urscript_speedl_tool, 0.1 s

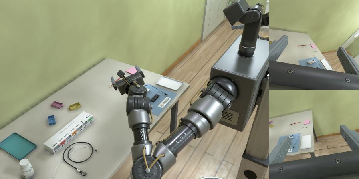R 594 667 1573, -79 34 51, 54 -1 84, 110. L -66 671 1054, -26 10 96, 91 -30 28, 110. Base. Camera 1136, -2 59 81, 100 3 0

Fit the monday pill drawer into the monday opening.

speedl(in_tool([0.000, 0.000, 0.000, 0.00, 0.00, 0.00]), a=5) # right
rq_move(0) # right
speedl(in_tool([0.000, 0.000, 0.000, 0.00, 0.00, 0.00]), a=5) # left
rq_move(0) # left
set_base([0.000, 0.000, -0.37])
